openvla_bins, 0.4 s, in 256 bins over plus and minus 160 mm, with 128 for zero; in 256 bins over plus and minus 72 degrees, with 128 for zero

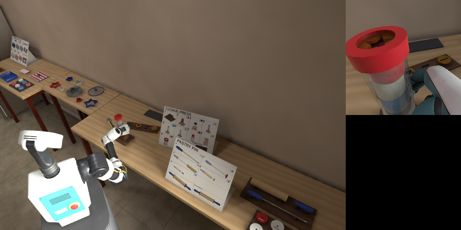R -395 109 1890, -37 19 91, 81 -42 42, 47, tips 14 16 124, 24 77 125, 5 78 125, -10 40 60, -21 39 54. Base. Camera 1380, -6 -76 -64

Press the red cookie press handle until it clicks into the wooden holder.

128 131 130 128 128 128 86 128 128 128 128 128 128 128 128 128 127 129 126 128 129 127 128 128 128
